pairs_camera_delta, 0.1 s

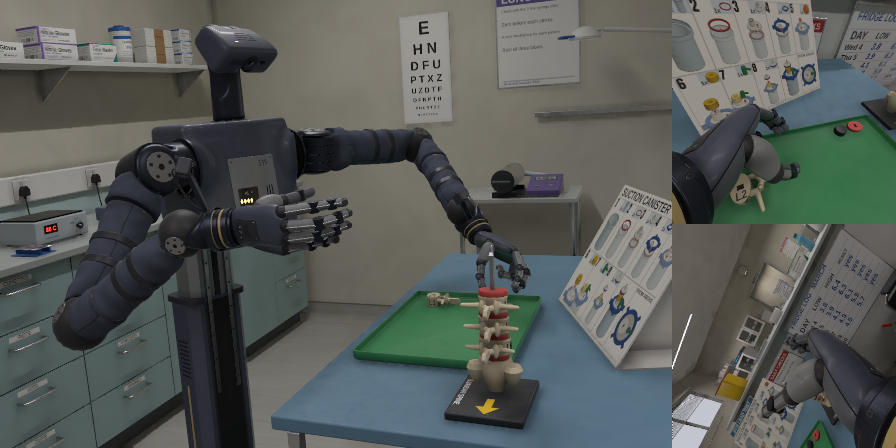R -18 -36 1019, 88 -30 36, 43 21 -88, 96, tips 15 -12 123, 21 106 124, 4 106 125, -13 107 122, -28 104 102. L 351 130 1488, -19 87 -45, -92 0 39, 54, tips 15 -12 124, 24 -81 126, 6 -81 125, -10 -40 66, -21 -39 60. Camera 492, -7 -98 -17

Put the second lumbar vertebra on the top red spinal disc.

R: position x=+0 y=+0 z=-1 | L: position x=+4 y=+3 z=+17 rotation rx=+2.3 ry=-0.1 rz=-0.6 grip=+1 thumb thumb_x=+0 thumb_y=-1 thumb_z=+0 index index_x=+0 index_y=+0 index_z=+0 middle middle_x=+0 middle_y=+0 middle_z=+0 ring ring_x=+0 ring_y=+0 ring_z=+0 little little_x=+0 little_y=+0 little_z=+0
